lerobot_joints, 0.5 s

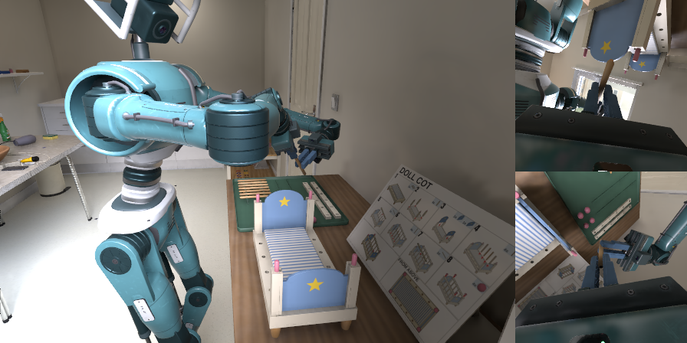R joints 90 35 -90 122 -114 55 -79, 428 23 1104, 37 55 -75, -1 81 59, 8. L joints 73 31 -83 63 -33 90 -97, 459 69 1055, -55 -76 -34, 81 -58 -3, 11. Torso joints 483. Base. Camera 360 -794 1352, -4 94 -35, 100 4 0
{"right_j1.pos": 90.3, "right_j2.pos": 35.0, "right_j3.pos": -90.1, "right_j4.pos": 121.9, "right_j5.pos": -114.2, "right_j6.pos": 55.0, "right_j7.pos": -78.8, "right_grip.pos": 8, "left_j1.pos": 72.5, "left_j2.pos": 30.7, "left_j3.pos": -83.4, "left_j4.pos": 63.3, "left_j5.pos": -32.7, "left_j6.pos": 90.2, "left_j7.pos": -97.4, "left_grip.pos": 10, "t1.pos": 482.8, "forward.pos": 0.0, "left.pos": 0.0, "turn_left.pos": 0.0}

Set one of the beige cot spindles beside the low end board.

{"right_j1.pos": 91.2, "right_j2.pos": 36.2, "right_j3.pos": -90.0, "right_j4.pos": 121.2, "right_j5.pos": -110.8, "right_j6.pos": 55.5, "right_j7.pos": -81.6, "right_grip.pos": 0, "left_j1.pos": 72.9, "left_j2.pos": 30.5, "left_j3.pos": -83.2, "left_j4.pos": 61.4, "left_j5.pos": -32.6, "left_j6.pos": 91.9, "left_j7.pos": -97.9, "left_grip.pos": 24, "t1.pos": 482.9, "forward.pos": 0.0, "left.pos": 0.0, "turn_left.pos": 0.0}
